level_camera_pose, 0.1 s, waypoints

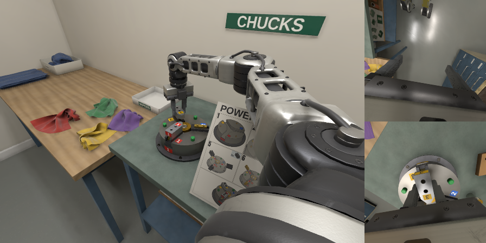R -15 382 610, 0 100 0, 92 0 38, 34. L -366 52 -45, 0 100 0, -61 0 -80, 110. Base. Head -53 36. Camera 1359, 0 58 81, 100 0 0
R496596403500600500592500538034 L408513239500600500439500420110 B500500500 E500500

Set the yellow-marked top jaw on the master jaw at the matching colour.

R497597403500600500592499540000 E504499
